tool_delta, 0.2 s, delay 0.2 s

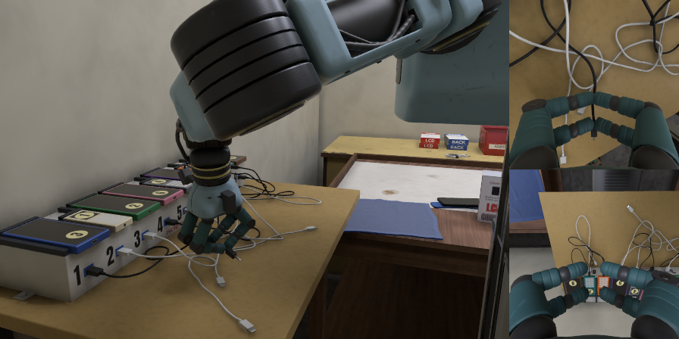R 83 74 1024, -7 100 3, -36 0 -93, 13, tips 19 -15 109, 19 15 109, -19 14 109, -19 -14 109. L -62 305 668, 4 98 18, 76 -14 63, 0, tips 19 5 110, 19 -7 111, -19 -8 108, -19 8 108. Base. Camera 1199, 0 24 97, 100 1 0

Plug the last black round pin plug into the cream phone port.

R500500500500500500501t500500500i500500500m500500500r500500500 L505482481499486582500t500496497i500507495m500503498r500497498 B500500500
